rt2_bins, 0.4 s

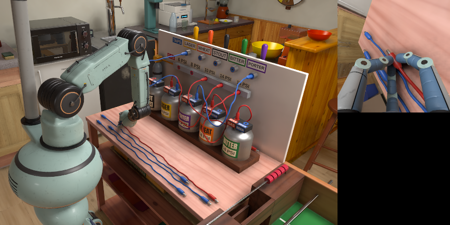R 380 278 25, -1 77 -64, 2 -64 -77, 8, tips 0 -9 144, 13 5 145, -13 2 144. Base. Camera -305 -945 844, 57 67 -47, 78 -63 3

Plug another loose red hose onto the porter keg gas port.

0 126 121 181 101 114 144 255 128 125 130 131 129 131 125 130 130 128 128 128
